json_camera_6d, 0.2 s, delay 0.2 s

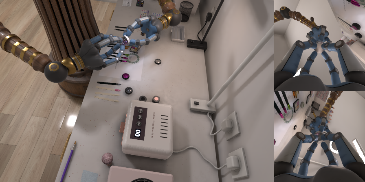R -82 -208 765, 79 -48 37, 26 -28 -92, 21, tips 0 -20 177, 21 0 177, 0 21 177, -23 -1 178. L -33 -238 788, -79 49 -38, 0 61 79, 27, tips 0 23 176, 25 1 178, 1 -24 177, -25 0 177. Camera 1442, 7 -54 -84
{"right": {"position": [-0.082, -0.208, 0.765], "rotation": [-0.551, -0.829, 0.098, 0.260, -0.282, -0.923], "gripper": 0.021, "thumb": [0.000, -0.020, 0.177], "index": [0.021, 0.000, 0.177], "middle": [0.000, 0.021, 0.177], "ring": [-0.023, -0.001, 0.178]}, "left": {"position": [-0.033, -0.238, 0.788], "rotation": [-0.616, -0.626, 0.478, -0.002, 0.608, 0.794], "gripper": 0.027, "thumb": [0.000, 0.023, 0.176], "index": [0.025, 0.001, 0.178], "middle": [0.001, -0.024, 0.177], "ring": [-0.025, 0.000, 0.177]}}

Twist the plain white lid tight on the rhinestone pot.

{"right": {"position": [-0.082, -0.208, 0.766], "rotation": [-0.552, -0.828, 0.098, 0.261, -0.283, -0.923], "gripper": 0.006, "thumb": [0.000, -0.018, 0.176], "index": [0.013, 0.000, 0.174], "middle": [0.000, 0.015, 0.174], "ring": [-0.015, 0.000, 0.174]}, "left": {"position": [-0.033, -0.238, 0.787], "rotation": [-0.616, -0.626, 0.478, -0.003, 0.609, 0.793], "gripper": 0.012, "thumb": [0.000, 0.013, 0.172], "index": [0.006, 0.000, 0.168], "middle": [0.000, -0.008, 0.168], "ring": [-0.007, 0.000, 0.168]}}
